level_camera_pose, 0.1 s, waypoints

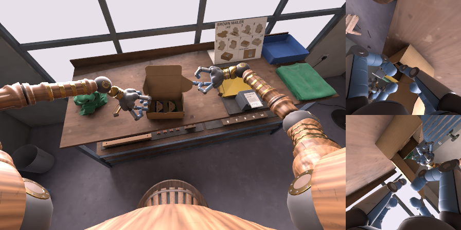R 125 688 649, -95 31 -3, -31 -95 -1, 15, tips 0 0 179, 35 0 132, 0 34 132, -34 0 132. L -166 772 509, 62 79 2, -79 62 -2, 11, tips 0 -4 176, 34 0 132, 0 -34 132, -34 0 132. Base. Head -2 59. Camera 863, 0 86 52, 100 0 0
R531672412405531497469405499015t500500500i500500500m500500500r500500500 L459693377562579502421562498011t500500500i500500500m500500500r500500500 B500500500 E500500

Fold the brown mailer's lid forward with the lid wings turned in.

R530672410405531497469405499015 L459694377562578502422562497027t500518509
